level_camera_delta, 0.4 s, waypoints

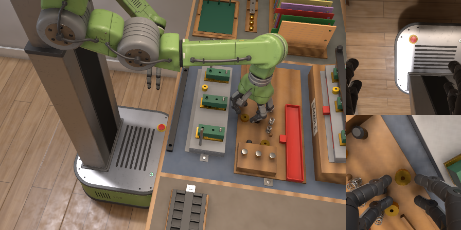R 222 841 584, 0 100 0, -77 0 64, 32, tips 18 -24 147, 18 24 147, -18 24 147, -18 -25 147. L -74 1090 955, 0 100 0, -16 0 -99, 126, tips 18 74 147, 18 -74 147, -18 -74 147, -18 74 147. Base. Camera 1692, -1 83 56, 100 1 0

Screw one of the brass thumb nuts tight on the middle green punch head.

R501509500500500500501i500500500m500500500r500500500 L500500500500500500500 B500500500
